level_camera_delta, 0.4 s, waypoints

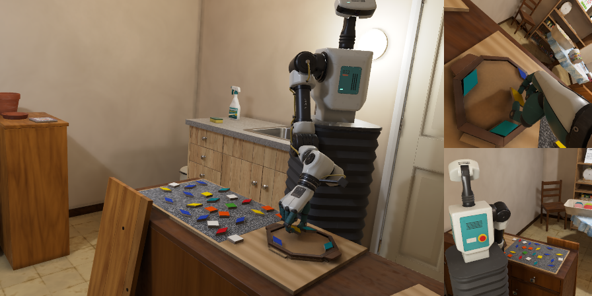R 254 463 1004, 0 100 0, -75 0 -66, 10, tips 18 29 106, 18 64 108, 7 45 63, -10 42 56, -22 42 51. Base. Camera 496, 1 21 98, 100 -7 0

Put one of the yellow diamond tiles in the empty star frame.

R500505501500496500490t500504497i501493497m500500500r500500501l500500500 B500500500
